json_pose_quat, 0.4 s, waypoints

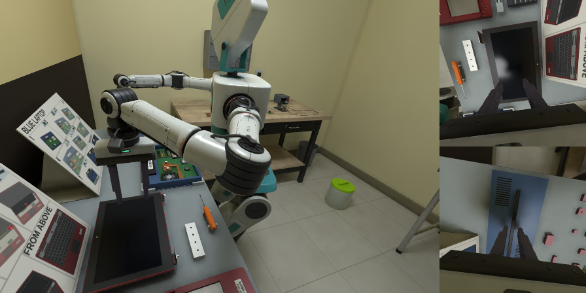R 579 -184 51, 0 0 -100, -95 -31 0, 27. L 352 411 118, -1 1 -100, 95 31 -1, 57. Base. Camera 165 865 512, -8 -89 -45, -100 4 9
{"right": {"position": [0.579, -0.184, 0.051], "rotation": [0.000, 0.810, -0.586, -0.001], "gripper": 0.027}, "left": {"position": [0.352, 0.411, 0.118], "rotation": [0.006, -0.586, -0.810, -0.001], "gripper": 0.057}, "base": [0.000, 0.000, 0.000]}

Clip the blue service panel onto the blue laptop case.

{"right": {"position": [0.579, -0.181, 0.028], "rotation": [0.000, 0.808, -0.590, -0.001]}}
